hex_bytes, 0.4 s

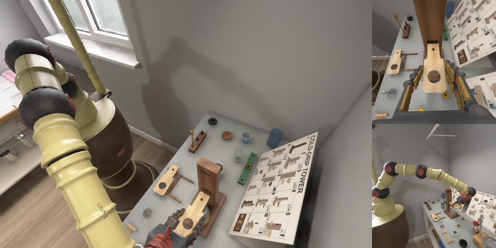R -43 670 185, 39 70 60, 84 0 -54, 59. Base. Camera 838, -6 74 68, 100 8 0

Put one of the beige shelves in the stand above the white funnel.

8467FC8378008008009E7800800800
